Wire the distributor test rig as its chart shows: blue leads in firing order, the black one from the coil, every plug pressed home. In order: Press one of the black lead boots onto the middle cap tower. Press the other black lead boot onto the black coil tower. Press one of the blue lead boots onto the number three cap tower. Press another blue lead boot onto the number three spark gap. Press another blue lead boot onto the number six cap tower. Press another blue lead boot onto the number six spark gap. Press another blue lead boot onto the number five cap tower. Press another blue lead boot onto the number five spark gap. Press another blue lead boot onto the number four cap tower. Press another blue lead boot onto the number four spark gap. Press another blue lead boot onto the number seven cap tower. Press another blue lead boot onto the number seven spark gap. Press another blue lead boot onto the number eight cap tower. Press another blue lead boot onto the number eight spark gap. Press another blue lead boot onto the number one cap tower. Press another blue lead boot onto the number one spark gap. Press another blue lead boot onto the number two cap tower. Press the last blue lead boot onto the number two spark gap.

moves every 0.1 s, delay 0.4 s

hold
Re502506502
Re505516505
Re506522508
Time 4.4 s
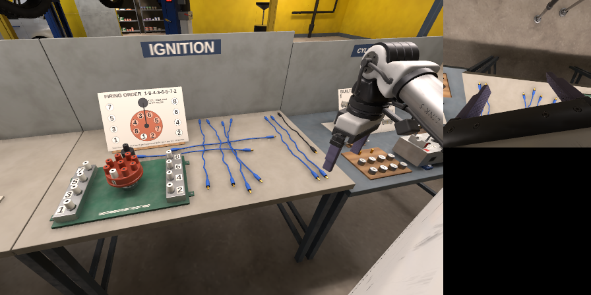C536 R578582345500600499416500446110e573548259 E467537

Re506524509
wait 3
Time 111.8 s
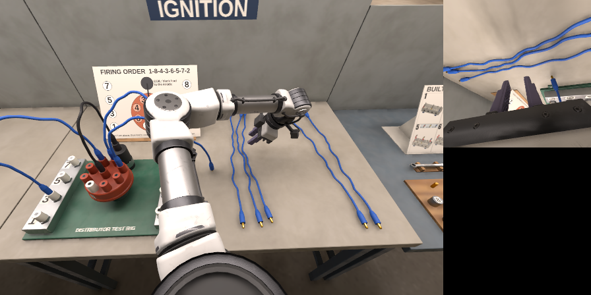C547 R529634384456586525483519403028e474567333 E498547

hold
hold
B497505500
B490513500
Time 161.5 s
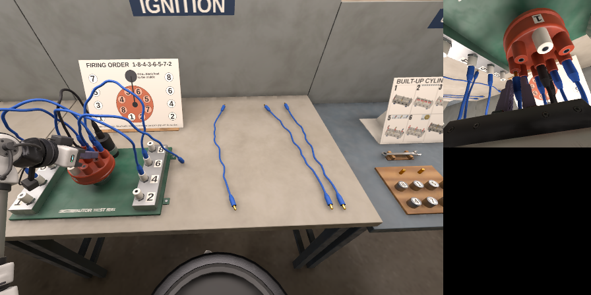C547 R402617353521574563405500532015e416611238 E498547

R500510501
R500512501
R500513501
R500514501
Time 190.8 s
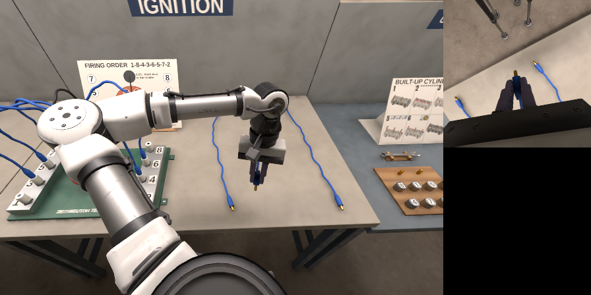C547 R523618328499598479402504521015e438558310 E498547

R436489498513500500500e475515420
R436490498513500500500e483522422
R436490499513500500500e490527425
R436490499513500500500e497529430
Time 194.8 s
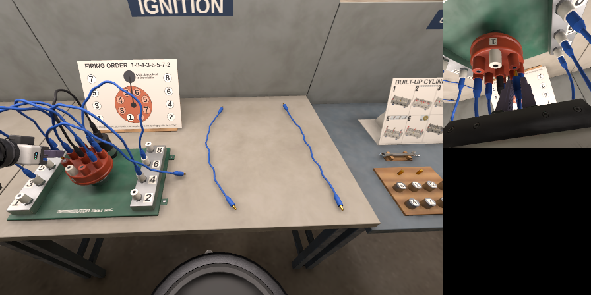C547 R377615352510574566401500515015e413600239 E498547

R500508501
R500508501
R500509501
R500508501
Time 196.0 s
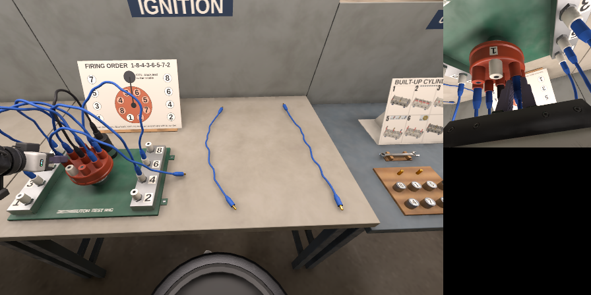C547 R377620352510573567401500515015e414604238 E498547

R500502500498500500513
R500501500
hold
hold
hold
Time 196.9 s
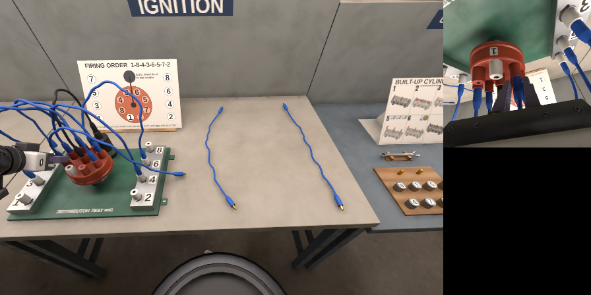C547 R377620352510574567401500515028e414603237 E498547

R497483475499499500500e500489481
R499477469496496500500
R504475469491490500500
R510475473487485500500
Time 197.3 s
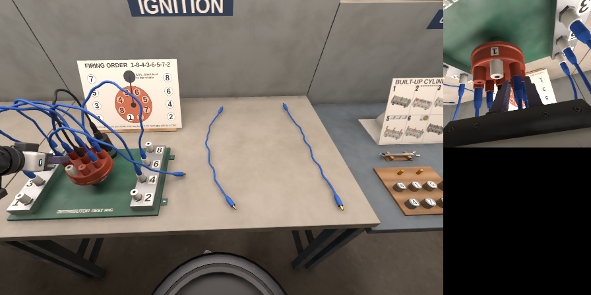C547 R377619350510574566401500515028e414603237 E498547

R514477477484482499500
R517478479482480498500
R521480481482479496500e496456502
R526482483482479494500
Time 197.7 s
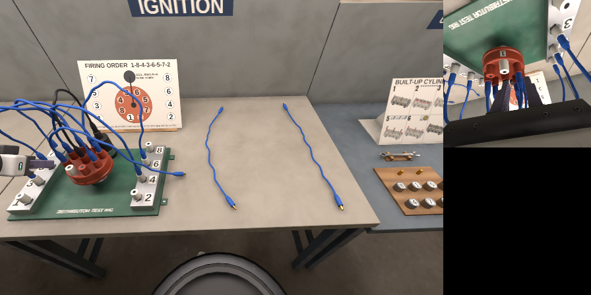C547 R377611339505578562400500508028e414597228 E498547

R533486487483479492500
R538489490484480491500
R544493494486481489500e499473515
R549496498487481487500e501468514
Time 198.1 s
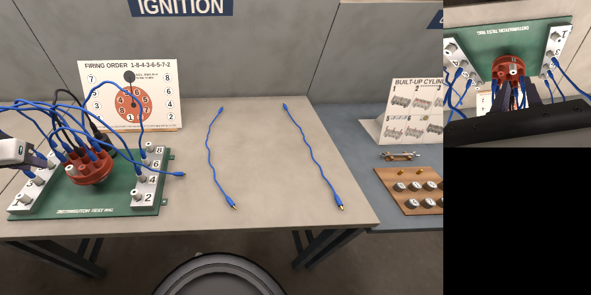C547 R384602330493591541402501479028e413581225 E498547

R553498501489481486500e501474515
R556500504491482486500e500485515
R556504507492481486500e499493514
R555507510493480486500e498498516
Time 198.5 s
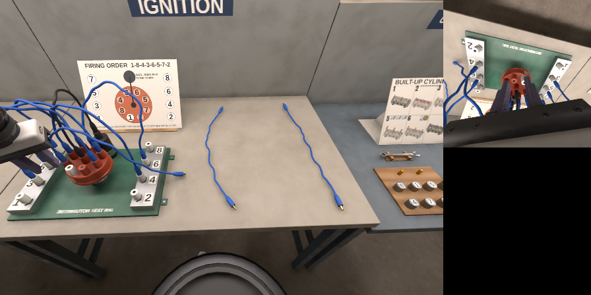C547 R399597325496598517413505451028e412569230 E498547

R551510513495479487500e498502515
R546513517497478489500e498503514
R540516520497476491500
R535519523497475493500
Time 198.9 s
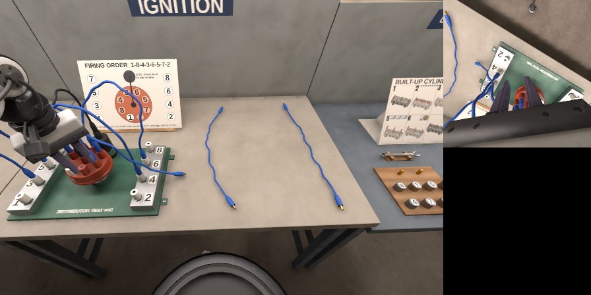C547 R422597326512599504431511428028e412560236 E498547

R529523525497473495500
R523524526497472497500
R518526527497472499500e501496521
R515529528496472500500
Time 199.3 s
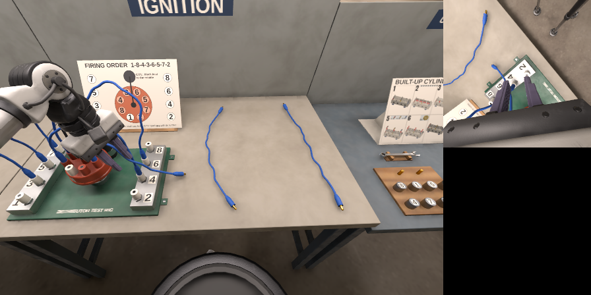C547 R441602332526597503460514409028e411561242 E498547

R513532529496472500500
R512534528496473499500
R511534525496476499500
R509533521497480499500e503505524
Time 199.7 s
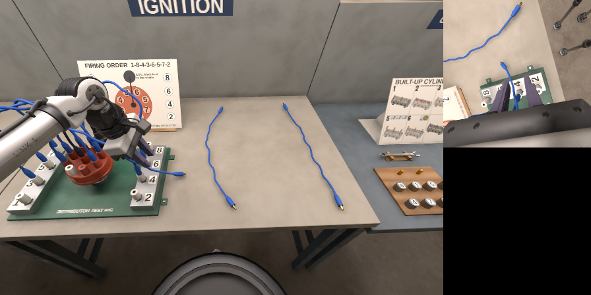C547 R451612343528596509499509400028e411561250 E498547

R507530515498485500500
R504525510499491500500
R503517505500496500500
R501511502501498500500
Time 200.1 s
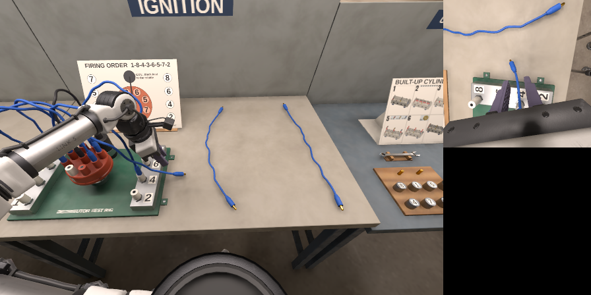C547 R457626354525596512536502407028e412562262 E498547

R501505500
R500502500500500500500
hold
hold
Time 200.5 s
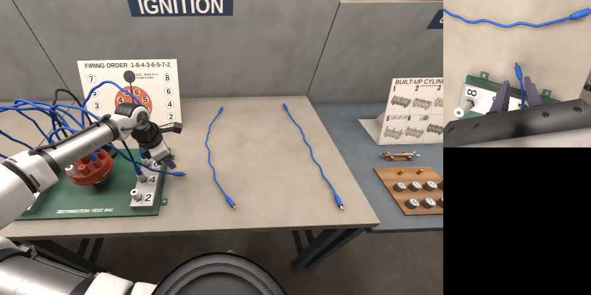C547 R459636358523596513550500413028e413565268 E498547

R503506502499498501500
R507513503498497503500
R510521505497496505500
R511524506497495505500e506498521
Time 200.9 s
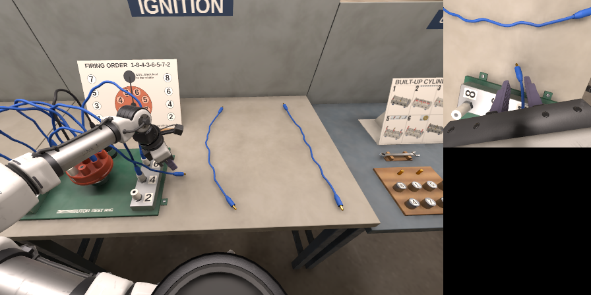C547 R459638359523596513550500414028e413566268 E498547

R509524505498495504500
R505521502
R501517499499499501500
R497512498
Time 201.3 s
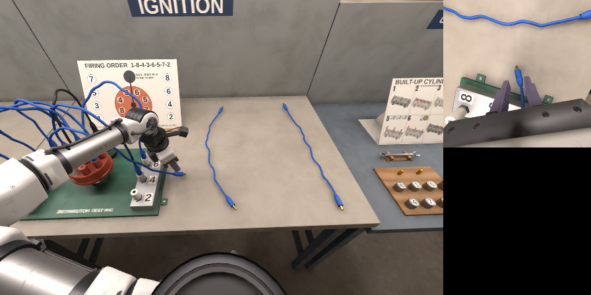C547 R462643360519598511554500416028e414566273 E498547

R497508497
R498504498
R499502499
hold
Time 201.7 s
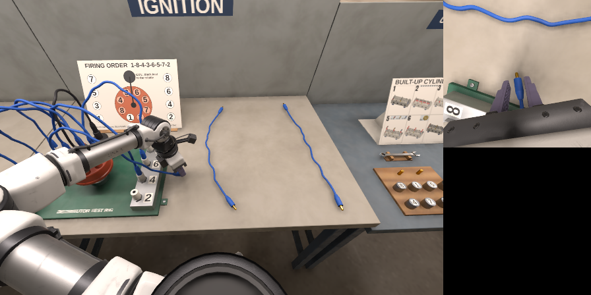C547 R464652361515598510558500418028e416568278 E498547

R500500500500500500472
hold
hold
hold
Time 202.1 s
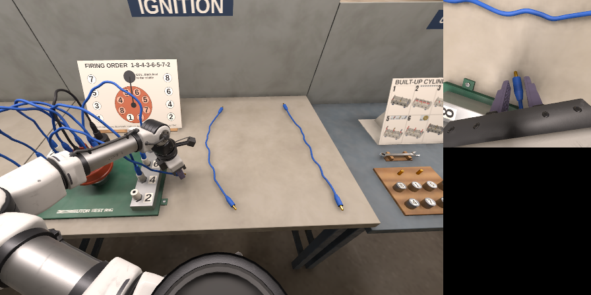C547 R463654360514598510558499418028e415569278 E498547

hold
hold
hold
hold
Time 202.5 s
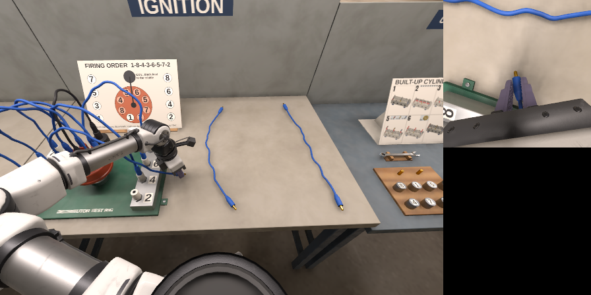C547 R463654360514598510558499418016e415569278 E498547

hold
R500490500
R500479500
R499467501500501501500e502479497
R499457502498503503500
R498446506495509509500
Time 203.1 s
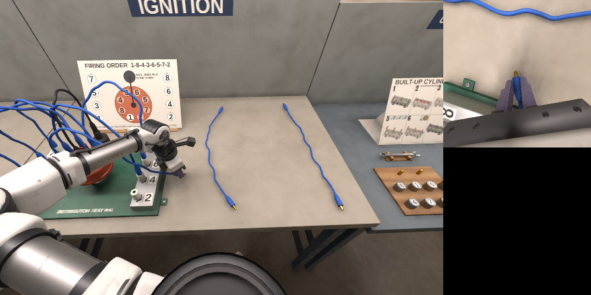C547 R463654360514598510558499418016e415569278 E498547

R497439510493515514500e520458524
R497436513492518518500e523465529
R495436516492519520500e522479531
R491441521494519522500e522485530
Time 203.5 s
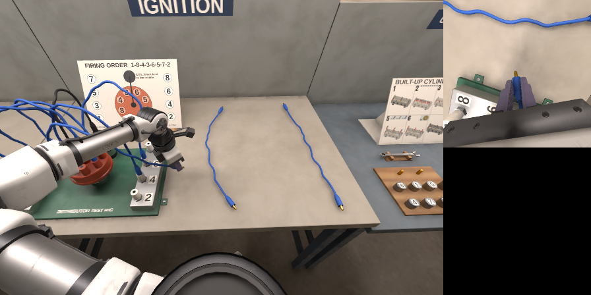C547 R463641360513599509556500417016e416561277 E498547

R484450527497520523500e525479527
R474476533499519523500e522484523
R465505535500519523500e516495521
R462533528498518524500e507513519
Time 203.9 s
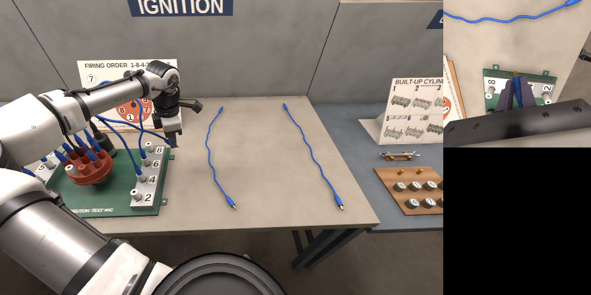C547 R462615366490599499534502406016e424548287 E498547

R464548517497516523500e499528516
R467548508497512518500
R469539505499508512500
R473529504500504506500
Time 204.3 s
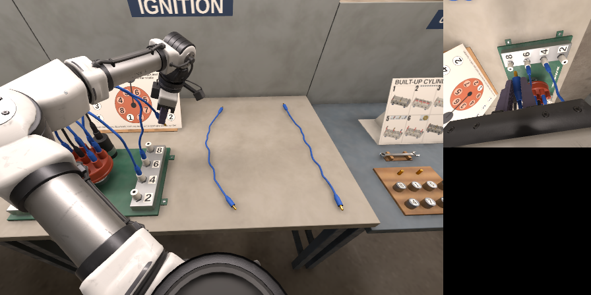C547 R452604378459591503506506400016e433543297 E498547

R479523503500502502500
R487516502
R494511500
R498505500
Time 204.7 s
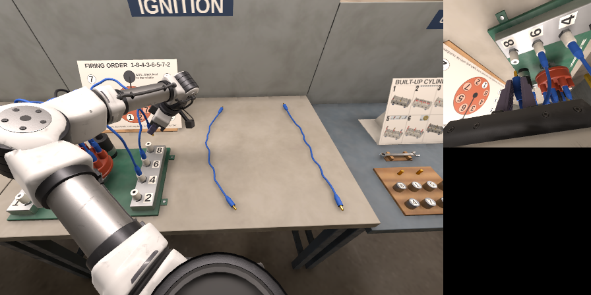C547 R438622383437577509487501401016e432553302 E498547

hold
hold
hold
R500501500
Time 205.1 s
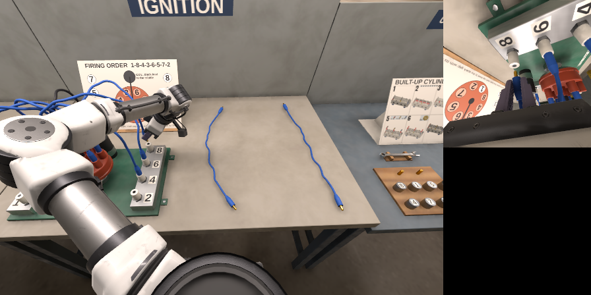C547 R432629384436576510485501401016e430557301 E498547

R500503501
R500505501499500501500
R500505500
R500506500500500500500
R500506500
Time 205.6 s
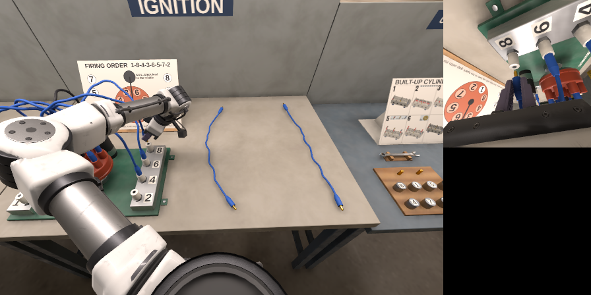C547 R431630384436576510485501401016e430557301 E498547

R500506500e501500501
R500506500
R500506500
R499507501
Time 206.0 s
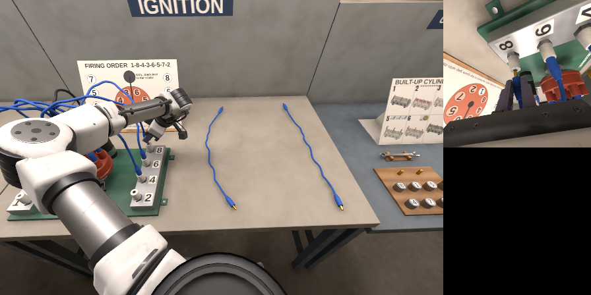C547 R432632385436576510485500401016e431559302 E498547

R499509501
R499509500
R499509500
R499511501
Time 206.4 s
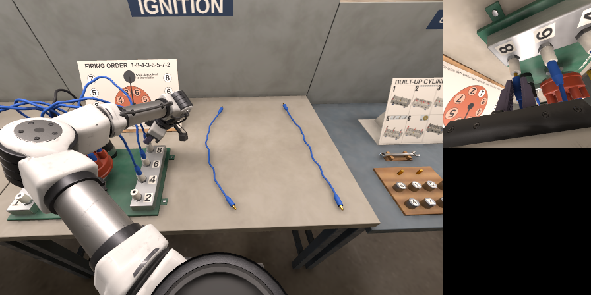C547 R432634385435576510485500401016e431559303 E498547

R499512501
R499514501
R499512500
hold
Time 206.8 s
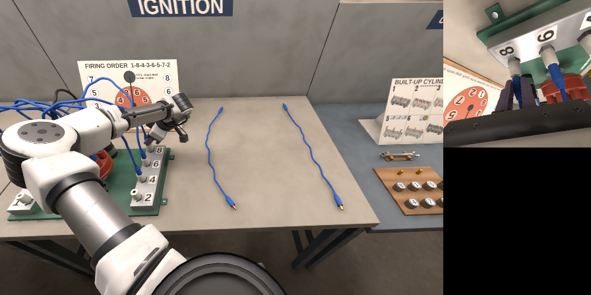C547 R432635385435575510485501401016e431560303 E498547

hold
R500506500
R500502500499500498513
R500501500
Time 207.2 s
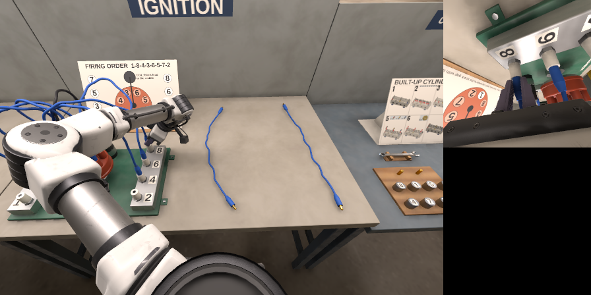C547 R432636385435575510485501401016e431561304 E498547

hold
hold
R500500500
hold
R501499500
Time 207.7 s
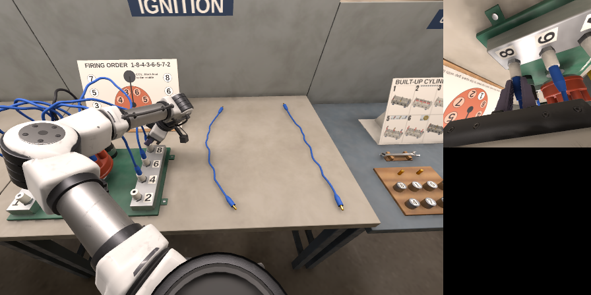C547 R432636384435576509485500401016e431561303 E498547

R508495499e503494502
R517489497e505490503
R527483496499501498500e505488502
R533480495497503495500e504489501
R534484493493506487500e499493496
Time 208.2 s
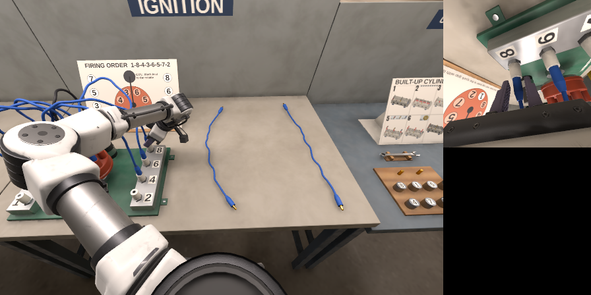C547 R432636384436576509485500401029e431561303 E498547

R532491492489509480500e493500491
R529496490487511477500e491506491
R528499488486511476500e492511494
R531501484485510476500e494514497
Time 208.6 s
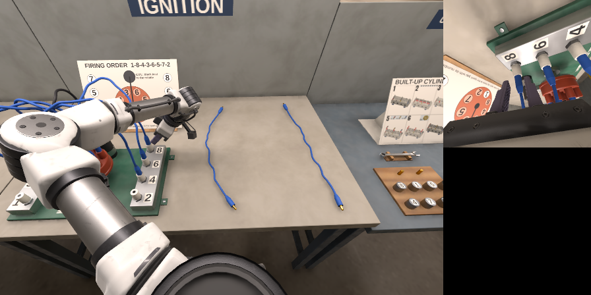C547 R442630383439578509484499401029e432557304 E498547

R535501480484510476500e496516500
R543502473485511477500e495519499
R548504467486512477500e494520497
R548507464486512477500
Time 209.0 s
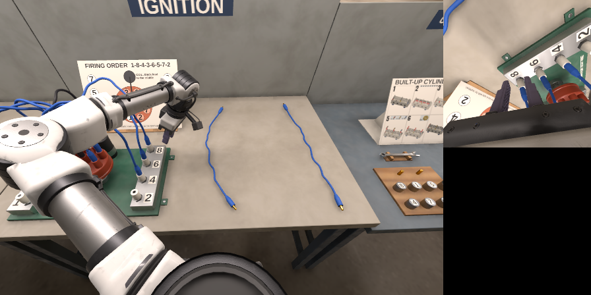C547 R455627378466594501467489406029e430558301 E498547

R546509466486512476500
R541511470486512476500
R536512474486512476500
R531514477485512477500
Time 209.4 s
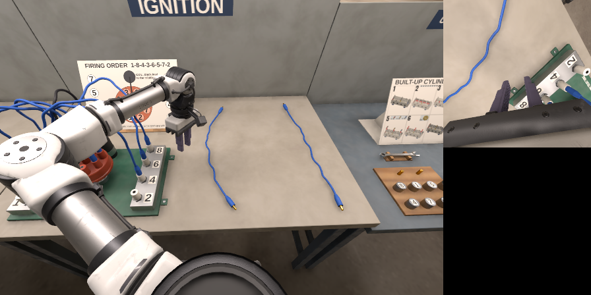C547 R472628367497598483448484416029e427565300 E498547

R528515480485511478500e508535507
R524517481486510481500e510531508
R521519483488509484500e510523508
R516521485491507489500e507512506
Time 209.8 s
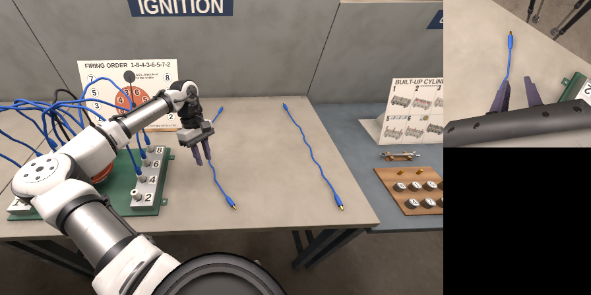C547 R489632354525589462430489430029e427579300 E498547

R511521489494505493500e506509505
R506516493
R503510496499501499500
R501505498
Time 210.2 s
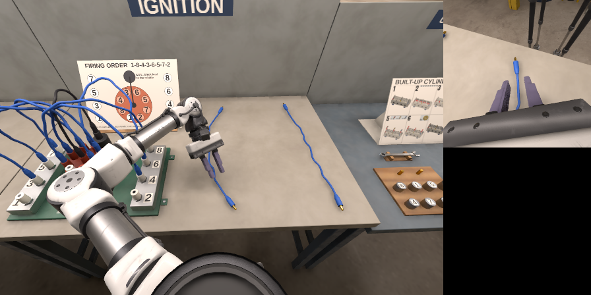C547 R500639346540570441418498443029e430592303 E498547

hold
hold
hold
R504503495
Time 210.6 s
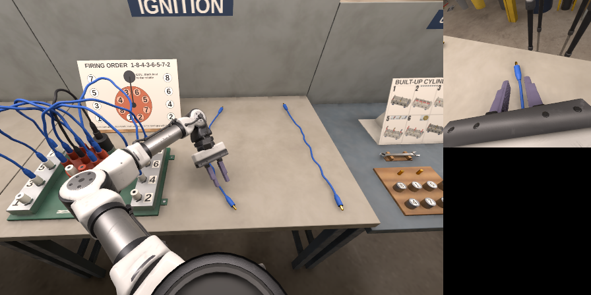C547 R503645343541564435415500447029e432596304 E498547

R508507488500499500500
R511511481
R513513478501499500500
R512513481
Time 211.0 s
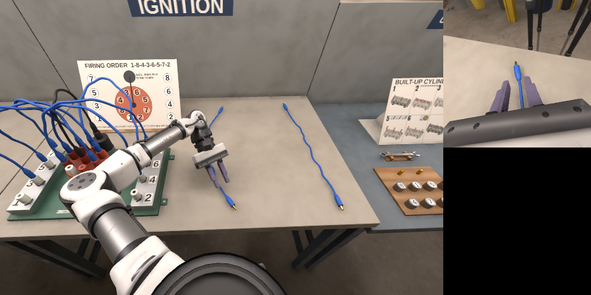C547 R503646342541564435415500447029e432596304 E498547

R510513485
R506513490e500505498
R503512495
R501509498
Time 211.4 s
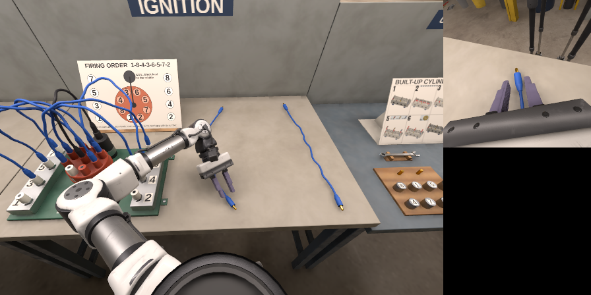C547 R508651334542565436416501446029e430599301 E498547

R500506500
hold
hold
R500500500500500500472
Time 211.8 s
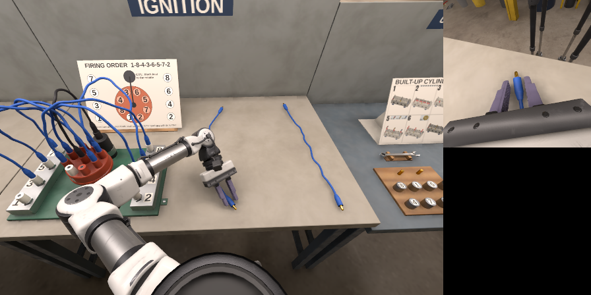C547 R510656331542565436416501446029e430602299 E498547

hold
hold
hold
hold
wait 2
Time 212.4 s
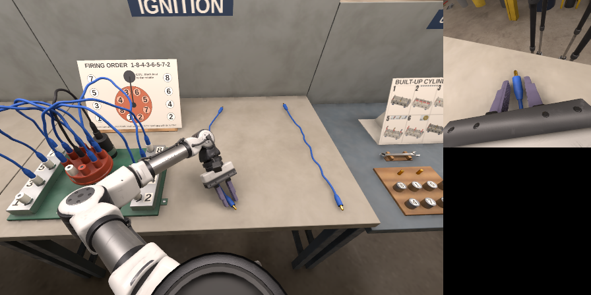C547 R510657331542564436416501446028e430603299 E498547

hold
R500491500
R500480500
R498467497502502501500
R496459493504504502500e491472498
R490452484510510504500
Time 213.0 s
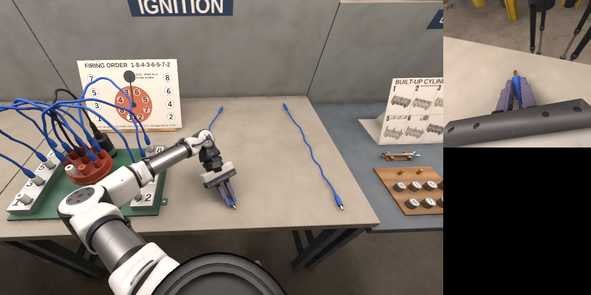C547 R510656331542565436416501446015e430602299 E498547

R484449475516515507500
R480449469520518507500
R479451469522519506500
R477453470522519504500e483454464
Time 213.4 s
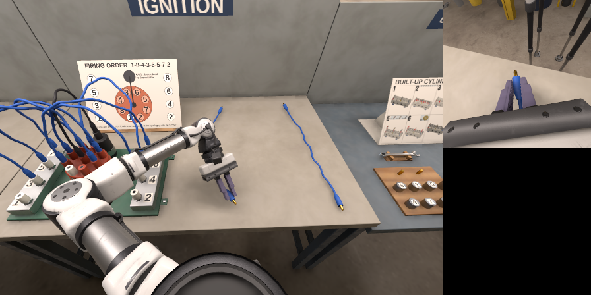C547 R509642329538568438414501449015e427596298 E498547

R473455471522518503500e483451452
R465458474523517502500e482458434
R457461477523516501500e484471418
R448467482521514500500e489484405
